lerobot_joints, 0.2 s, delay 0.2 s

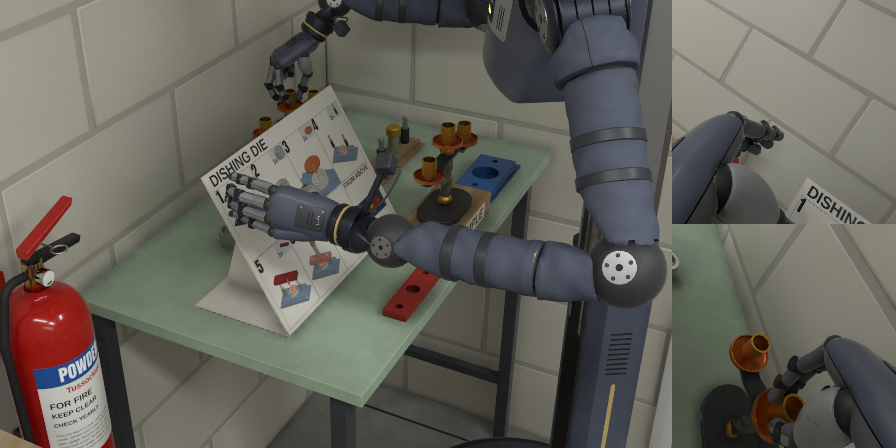R joints -14 45 20 94 63 -60 -28, 436 -495 170, 1 0 -100, 97 23 1, 16, tips 10 30 123, 23 54 123, 7 67 126, -9 40 59, -21 40 53. L joints -9 41 -23 113 19 7 82, 476 134 303, 36 -91 -18, -90 -29 -32, 96, tips 15 12 123, 21 -106 124, 4 -106 125, -13 -107 122, -28 -104 102. Torso joints 943. Base. Camera 452 1397 989, -5 -86 -51, -100 6 -2
{"right_j1.pos": -13.7, "right_j2.pos": 45.2, "right_j3.pos": 19.7, "right_j4.pos": 94.3, "right_j5.pos": 63.5, "right_j6.pos": -59.8, "right_j7.pos": -27.9, "right_grip.pos": 16, "right_thumb_x.pos": 9.6, "right_thumb_y.pos": 29.7, "right_thumb_z.pos": 123.1, "right_index_x.pos": 23.4, "right_index_y.pos": 54.3, "right_index_z.pos": 123.5, "right_middle_x.pos": 7.1, "right_middle_y.pos": 66.6, "right_middle_z.pos": 125.6, "right_ring_x.pos": -9.4, "right_ring_y.pos": 39.9, "right_ring_z.pos": 58.7, "right_little_x.pos": -21.4, "right_little_y.pos": 40.0, "right_little_z.pos": 52.5, "left_j1.pos": -9.2, "left_j2.pos": 41.5, "left_j3.pos": -22.7, "left_j4.pos": 113.3, "left_j5.pos": 19.3, "left_j6.pos": 7.0, "left_j7.pos": 82.2, "left_grip.pos": 100, "left_thumb_x.pos": 15.0, "left_thumb_y.pos": 12.0, "left_thumb_z.pos": 123.1, "left_index_x.pos": 21.1, "left_index_y.pos": -105.6, "left_index_z.pos": 124.2, "left_middle_x.pos": 4.0, "left_middle_y.pos": -106.2, "left_middle_z.pos": 125.3, "left_ring_x.pos": -12.6, "left_ring_y.pos": -106.9, "left_ring_z.pos": 121.5, "left_little_x.pos": -28.1, "left_little_y.pos": -104.4, "left_little_z.pos": 102.2, "t1.pos": 943.5, "forward.pos": 0.0, "left.pos": 0.0, "turn_left.pos": 0.0}

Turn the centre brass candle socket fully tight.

{"right_j1.pos": -14.1, "right_j2.pos": 44.9, "right_j3.pos": 20.0, "right_j4.pos": 94.4, "right_j5.pos": 62.9, "right_j6.pos": -59.4, "right_j7.pos": -27.3, "right_grip.pos": 32, "right_thumb_x.pos": 9.8, "right_thumb_y.pos": 23.3, "right_thumb_z.pos": 123.0, "right_index_x.pos": 24.4, "right_index_y.pos": 70.7, "right_index_z.pos": 124.7, "right_middle_x.pos": 6.5, "right_middle_y.pos": 71.6, "right_middle_z.pos": 124.7, "right_ring_x.pos": -9.4, "right_ring_y.pos": 40.0, "right_ring_z.pos": 62.1, "right_little_x.pos": -21.5, "right_little_y.pos": 39.8, "right_little_z.pos": 55.1, "left_j1.pos": -9.3, "left_j2.pos": 41.5, "left_j3.pos": -22.7, "left_j4.pos": 113.4, "left_j5.pos": 19.3, "left_j6.pos": 7.0, "left_j7.pos": 82.2, "left_grip.pos": 100, "left_thumb_x.pos": 15.0, "left_thumb_y.pos": 12.0, "left_thumb_z.pos": 123.1, "left_index_x.pos": 21.1, "left_index_y.pos": -105.6, "left_index_z.pos": 124.2, "left_middle_x.pos": 4.0, "left_middle_y.pos": -106.2, "left_middle_z.pos": 125.3, "left_ring_x.pos": -12.6, "left_ring_y.pos": -106.9, "left_ring_z.pos": 121.5, "left_little_x.pos": -28.1, "left_little_y.pos": -104.4, "left_little_z.pos": 102.2, "t1.pos": 943.4, "forward.pos": -0.1, "left.pos": 0.0, "turn_left.pos": 0.0}
